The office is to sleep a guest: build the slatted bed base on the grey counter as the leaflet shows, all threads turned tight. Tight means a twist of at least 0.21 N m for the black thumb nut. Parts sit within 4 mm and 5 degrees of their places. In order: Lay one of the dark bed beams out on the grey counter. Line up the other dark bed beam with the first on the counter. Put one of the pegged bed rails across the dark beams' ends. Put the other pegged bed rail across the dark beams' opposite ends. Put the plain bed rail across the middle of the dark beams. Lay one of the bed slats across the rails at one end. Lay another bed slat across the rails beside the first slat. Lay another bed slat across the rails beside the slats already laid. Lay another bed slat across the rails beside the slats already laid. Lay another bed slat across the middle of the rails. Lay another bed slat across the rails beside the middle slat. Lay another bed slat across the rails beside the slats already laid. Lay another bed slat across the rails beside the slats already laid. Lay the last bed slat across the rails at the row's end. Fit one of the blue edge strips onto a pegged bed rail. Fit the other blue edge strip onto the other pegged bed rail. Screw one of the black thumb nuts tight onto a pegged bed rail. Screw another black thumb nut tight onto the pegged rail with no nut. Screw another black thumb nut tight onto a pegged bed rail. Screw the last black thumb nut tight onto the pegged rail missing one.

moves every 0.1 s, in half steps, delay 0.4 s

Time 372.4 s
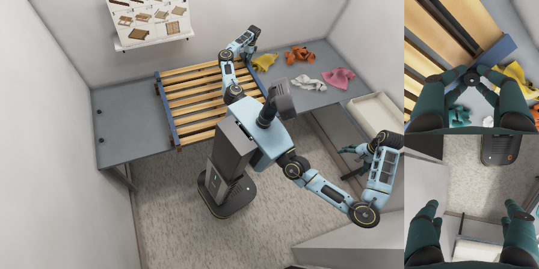C562 R685730343500600500447500585112t519434631i519566631m481566631r481434631e655704279 L587770556500600500545500590016t519516631i519484631m481484631r481516631e540719497

L498498498500354500500
L498498498500354500500e502498500
L500498498500354500500
L500498498500354500500
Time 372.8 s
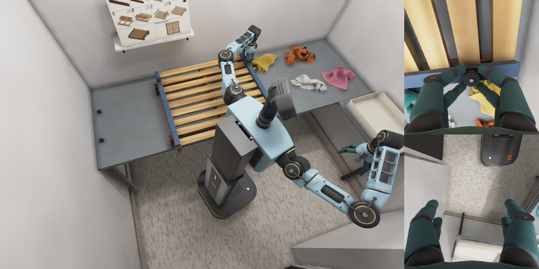C562 R685730343500600500447500585112t519434631i519566631m481566631r481434631e655704279 L588770556500600500472500596019t518518631i519483631m481482631r481517631e540720497

L499498496500354500500
L498500498500354500500
L498498498500354500500e500500498
L498500498500354500500
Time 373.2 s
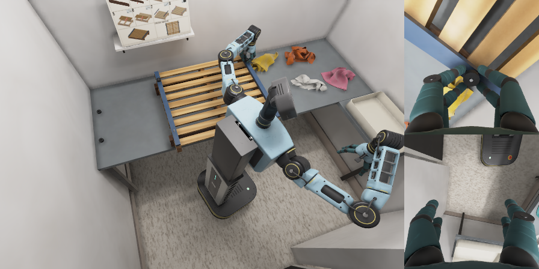C562 R685730343500600500447500585112t519434631i519566631m481566631r481434631e655704279 L588770556500600500411500545019t518518631i519483631m481483631r481517631e540720497

L500498498500354500500
L500498498500354500500
L500498498500354500500
L498500498502354500500e498498500
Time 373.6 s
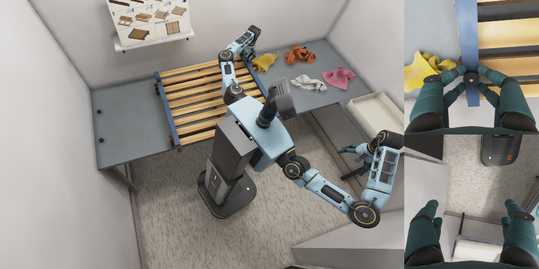C562 R685730343500600500447500585112t519434631i519566631m481566631r481434631e655704279 L588770556500600500403500476019t518518631i519483631m481483631r481517631e540720497

L498498498502354500500
L498498498502354500500
L497498496500354500500
L497500496500354500500
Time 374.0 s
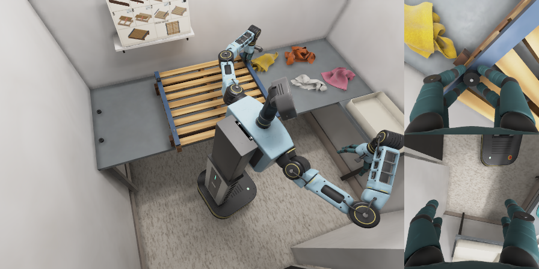C562 R685730343500600500447500585112t519434631i519566631m481566631r481434631e655704279 L588770556500600499460499408019t518518631i519483631m481483631r481517631e540720497

L500498498500354500500
L500498498500354500500e502496500
L500498498500354500500
L498498498500354500500
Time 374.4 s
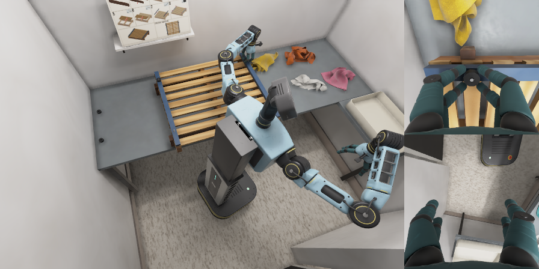C562 R685730343500600500447500585112t519434631i519566631m481566631r481434631e655704279 L587770556500600500530500405019t518518631i519483631m481483631r481517631e540720497

L498498498500354500500t500495500i500505500m500505500r500495500
L498500498500354500500
L500498498502378500500t500495500i500505500m500505500r500495500
L500498498502420500500t500496500i500505500m500504500r500495500
